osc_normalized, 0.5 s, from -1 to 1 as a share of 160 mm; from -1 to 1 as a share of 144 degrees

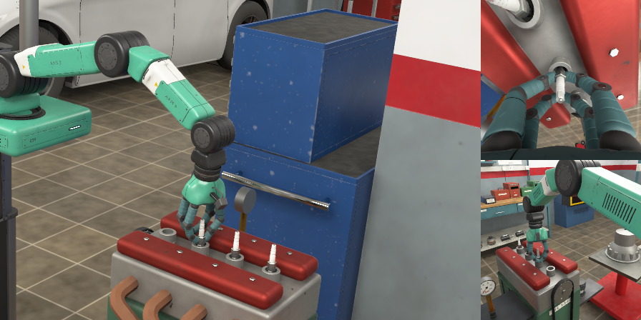R 678 -43 972, -11 6 -99, -43 -90 0, 8, tips 19 -12 146, 18 12 146, -18 5 145, -18 -5 145. Camera 1584 -1434 1754, -47 81 -34, 84 53 9

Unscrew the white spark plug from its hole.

[-0.003, -0.073, 0.003, 0.001, -0.002, 0.274, 1.00, -0.003, 0.010, -0.003, 0.000, -0.011, -0.014, 0.000, -0.008, -0.012, 0.000, 0.008, -0.012]
